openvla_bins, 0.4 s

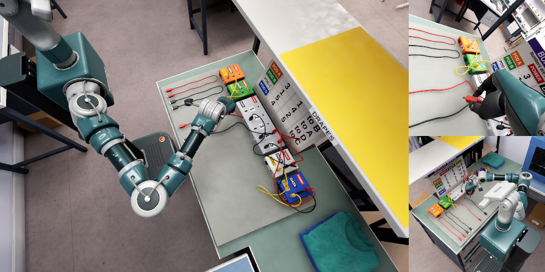R 78 -95 845, 12 40 91, 44 -84 31, 1, tips 16 37 124, 16 59 126, 7 45 63, -10 43 57, -22 42 51. Base. Camera 1723, -5 -38 -92

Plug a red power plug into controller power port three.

196 117 126 99 189 162 0 129 131 126 129 125 126 128 128 128 128 128 128 128 128 128 128 128 128
